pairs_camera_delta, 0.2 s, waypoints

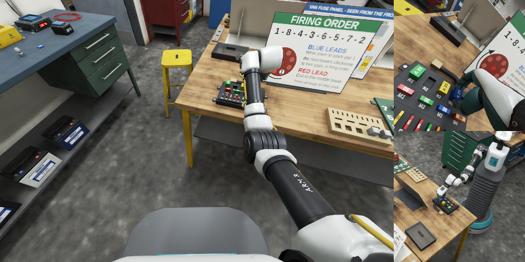R 268 -219 735, 1 57 82, 32 -78 54, 22, tips 15 28 124, 24 65 125, 7 65 125, -10 43 56, -22 42 51. Base. Camera 531, 0 -59 -81

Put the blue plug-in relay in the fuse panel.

position x=+0 y=+1 z=+0 rotation rx=-0.2 ry=+0.0 rz=+0.1 grip=-13 thumb thumb_x=+1 thumb_y=+3 thumb_z=+0 index index_x=-1 index_y=-1 index_z=+0 middle middle_x=+0 middle_y=-1 middle_z=+0 ring ring_x=+0 ring_y=-1 ring_z=+1 little little_x=+0 little_y=+0 little_z=+0 | base forward=+0 left=+0 turn_left=+0.0
